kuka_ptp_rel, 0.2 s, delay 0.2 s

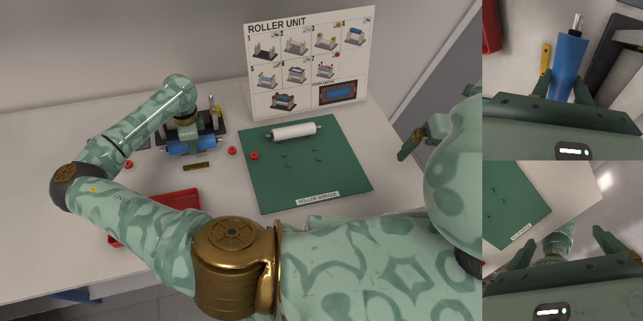R joints 107 49 -87 132 -115 114 -130, 350 -177 1068, -1 0 -100, -9 -100 0, 110. L joints 64 69 -63 102 112 -107 -8, 449 401 921, 0 0 -100, 96 29 0, 42. Torso joints 330. Base. Camera -5 225 1584, 52 3 -85, 7 -100 0

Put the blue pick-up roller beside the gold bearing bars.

L: PTP_REL {A1 -1.44, A2 -0.43, A3 -0.27, A4 -0.53, A5 -1.90, A6 1.99, A7 -0.92}
L: GRIP(32.3)
